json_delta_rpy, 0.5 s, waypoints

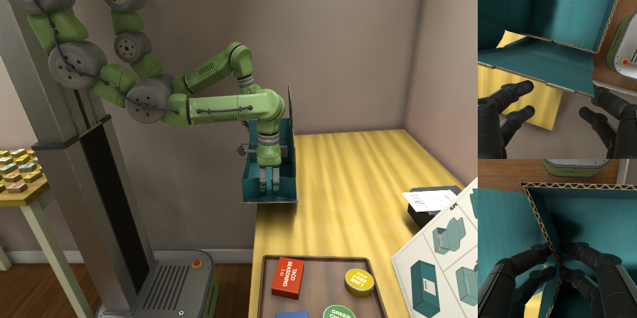R 525 -101 36, -4 0 -100, -6 100 0, 0, tips 20 -6 144, 18 9 145, -18 7 144, -18 -8 145. L 481 194 135, 20 0 -98, -96 -22 -19, 60, tips 19 38 147, 18 -38 146, -18 -38 146, -18 38 146. Base. Camera 574 -867 521, -15 88 -44, 99 12 -10

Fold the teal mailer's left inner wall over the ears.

{"right": {"position": {"x": -4.3, "y": -0.4, "z": -10.6}, "rotation": {"roll": 0.1, "pitch": 0.6, "yaw": -0.1}, "thumb": {"thumb_x": 1.5, "thumb_y": 5.7, "thumb_z": -2.2}, "index": {"index_x": 0.0, "index_y": -8.4, "index_z": -2.1}, "middle": {"middle_x": 0.0, "middle_y": -12.1, "middle_z": -5.5}, "ring": {"ring_x": 0.0, "ring_y": 12.2, "ring_z": -4.9}}, "left": {"position": {"x": 23.4, "y": -49.3, "z": 1.7}, "rotation": {"roll": 1.5, "pitch": 4.4, "yaw": -37.8}, "grip": 0.47, "thumb": {"thumb_x": 0.0, "thumb_y": -1.0, "thumb_z": -1.0}, "index": {"index_x": 0.0, "index_y": -0.3, "index_z": 0.0}, "middle": {"middle_x": 0.0, "middle_y": 0.2, "middle_z": 0.0}, "ring": {"ring_x": 0.0, "ring_y": 0.6, "ring_z": 0.0}}}
